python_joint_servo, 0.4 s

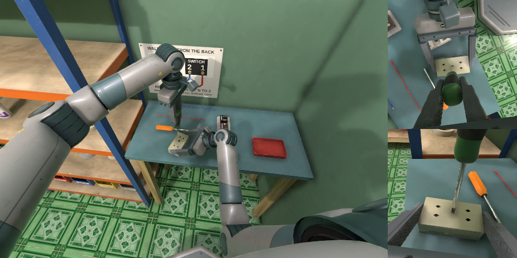R joints 9 -9 13 103 36 -81 121, 633 -107 32, 56 60 -58, 73 -68 0, 109. L joints 74 -1 -74 73 -111 100 118, 635 -104 199, 1 0 -100, -74 67 -1, 29. Torso joints 802. Base. Head -17 49. Camera 129 -23 723, 62 -19 -76, -29 -96 0
right.servo_j([0.159, -0.161, 0.234, 1.792, 0.628, -1.406, 2.115])
right.gripper.move(0.109)
left.servo_j([1.299, -0.021, -1.292, 1.267, -1.931, 1.743, 2.052])
left.gripper.move(0.029)
torso.move(0.802)
base.move(0.000, 0.000, 0.000)
head.move(-0.298, 0.860)

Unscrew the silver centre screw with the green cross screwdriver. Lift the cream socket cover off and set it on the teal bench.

right.servo_j([0.159, -0.161, 0.235, 1.791, 0.630, -1.407, 2.116])
right.gripper.move(0.099)
left.servo_j([1.290, -0.029, -1.255, 1.265, -1.947, 1.781, 2.390])
left.gripper.move(0.019)
